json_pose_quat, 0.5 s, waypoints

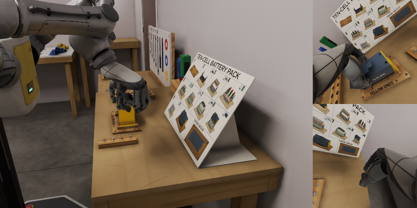R 482 -383 171, 0 0 -100, 87 -50 0, 3, tips 17 36 121, 19 63 122, 7 47 79, -11 44 70. L 483 -76 102, 1 3 -100, -100 0 -1, 69, tips 12 -8 134, 26 -93 135, 7 -94 135, -11 -44 71. Base. Camera 419 -1038 448, 18 91 -36, 98 -21 -2
{"right": {"position": [0.482, -0.383, 0.171], "rotation": [0.001, 0.866, 0.500, 0.001], "gripper": 0.003, "thumb": [0.017, 0.036, 0.121], "index": [0.019, 0.063, 0.122], "middle": [0.007, 0.047, 0.079], "ring": [-0.011, 0.044, 0.070]}, "left": {"position": [0.483, -0.076, 0.102], "rotation": [0.012, -0.706, 0.708, 0.006], "gripper": 0.069, "thumb": [0.012, -0.008, 0.134], "index": [0.026, -0.093, 0.135], "middle": [0.007, -0.094, 0.135], "ring": [-0.011, -0.044, 0.071]}, "base": [0.000, 0.000, 0.000]}

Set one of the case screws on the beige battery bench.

{"right": {"position": [0.482, -0.383, 0.172], "gripper": 0.005, "thumb": [0.017, 0.035, 0.122], "index": [0.019, 0.066, 0.123], "middle": [0.007, 0.047, 0.080], "ring": [-0.011, 0.044, 0.071]}, "left": {"position": [0.491, -0.035, 0.196], "gripper": 0.070, "thumb": [0.012, -0.007, 0.134], "index": [0.026, -0.094, 0.135]}}
